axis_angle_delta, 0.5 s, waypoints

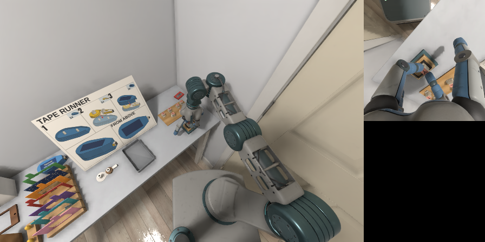R 438 100 58, 7 5 -100, 78 62 8, 13, tips 0 -16 157, 97 0 156, 0 16 157, -98 0 155. Base. Camera 12 160 693, 57 -3 -82, -4 -100 0

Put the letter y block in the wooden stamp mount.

position: 0.2 0.3 -0.3; rotation: -0.62 0.79 -0.02 4.7; gripper: 0.0; thumb: 0.0 0.9 -0.4; index: 0.0 0.0 0.0; middle: 0.0 -1.4 -0.8; ring: 0.0 0.0 0.0
base: 0.0 0.0 0.0
